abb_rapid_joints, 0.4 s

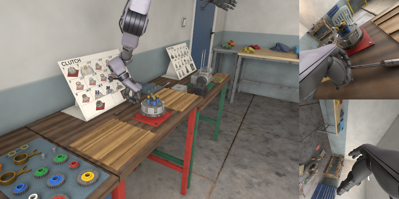R joints 72 -4 16 104 97 -152, 642 -365 508, -59 -67 -45, 68 -71 16, 96, tips 15 -12 123, 26 105 124, 5 106 125, -16 106 122, -40 102 103. L joints -14 17 68 51 -80 -135, 140 332 25, -1 0 -100, 42 91 0, 0, tips 15 -37 108, 21 -53 110, 5 -44 63, -12 -43 56, -28 -39 51. Torso joints 768. Base. Camera -867 360 492, 91 -10 -40, -11 -99 2
T_ROB_R: MoveAbsJ [71.8,-3.8,16.3,104.1,96.5,-151.8], vmax, fine, tool0;
T_ROB_R: g_MoveTo 96.0;
T_ROB_R: Set_thumb [15.0,-12.1,123.1];
T_ROB_R: Set_index [25.9,105.4,124.4];
T_ROB_R: Set_middle [5.0,106.3,125.3];
T_ROB_R: Set_ring [-16.1,106.2,121.7];
T_ROB_R: Set_little [-39.7,102.0,103.2];
T_ROB_L: MoveAbsJ [-14.1,17.5,68.5,51.4,-79.7,-134.9], vmax, fine, tool0;
T_ROB_L: g_MoveTo 0.0;
T_ROB_L: Set_thumb [14.6,-37.1,108.1];
T_ROB_L: Set_index [21.4,-53.4,109.6];
T_ROB_L: Set_middle [5.0,-44.4,63.1];
T_ROB_L: Set_ring [-11.7,-42.7,56.2];
T_ROB_L: Set_little [-27.6,-39.3,51.5];
Set_torso [767.9];
Set_base [0.0,0.0,0.0];

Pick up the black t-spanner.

T_ROB_R: MoveAbsJ [71.8,-3.8,16.4,104.1,96.5,-151.8], vmax, fine, tool0;
T_ROB_R: Set_thumb [15.0,-12.0,123.1];
T_ROB_L: MoveAbsJ [-21.8,21.9,84.6,55.2,-83.8,-126.8], vmax, fine, tool0;
T_ROB_L: Set_thumb [17.3,-47.9,103.1];
T_ROB_L: Set_index [20.5,-42.8,102.8];
T_ROB_L: Set_middle [5.0,-44.3,63.4];
T_ROB_L: Set_ring [-11.5,-41.9,56.7];
T_ROB_L: Set_little [-27.5,-39.9,51.0];
Set_base [0.0,-0.2,0.0];
